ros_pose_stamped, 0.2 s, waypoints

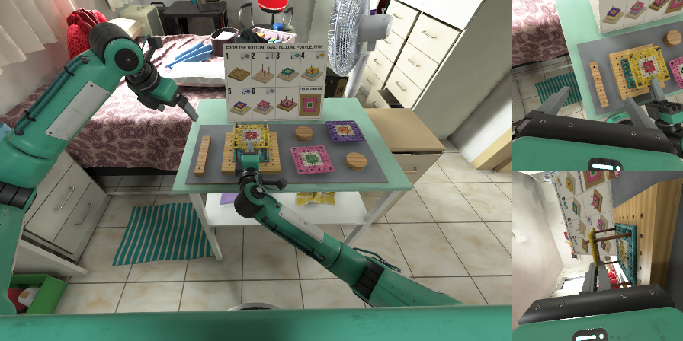R 631 9 98, 100 1 -3, -3 -1 -100, 5. L 648 214 222, 39 -19 -90, -43 -90 1, 108. Base. Camera 133 0 557, 65 -1 -76, -2 -100 0
right_pose: {position: {x: 0.6308, y: 0.0088, z: 0.0978}, orientation: {x: -0.511, y: 0.506, z: -0.492, w: 0.492}}
right_gripper: {position: 0.0047}
left_pose: {position: {x: 0.6476, y: 0.2144, z: 0.2215}, orientation: {x: 0.951, y: -0.214, z: 0.216, w: 0.052}}
left_gripper: {position: 0.1076}
base: {forward: 0.0000, left: 0.0000, turn_left: 0.000}

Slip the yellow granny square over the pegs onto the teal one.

right_pose: {position: {x: 0.6318, y: 0.0081, z: 0.0777}, orientation: {x: -0.533, y: 0.529, z: -0.467, w: 0.467}}
right_gripper: {position: 0.0000}
left_pose: {position: {x: 0.6476, y: 0.2142, z: 0.2215}, orientation: {x: 0.951, y: -0.214, z: 0.216, w: 0.051}}
